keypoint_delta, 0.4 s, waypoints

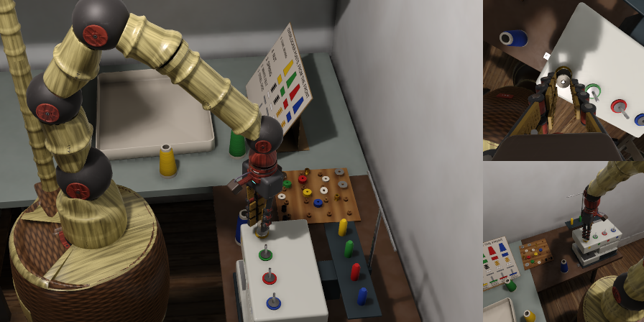R 48 1252 1119, -1 100 0, 63 1 -77, 22. Base. Camera 1521, 0 69 73, 100 0 0

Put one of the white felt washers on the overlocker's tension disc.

R500519501504500496498500502 B500500500
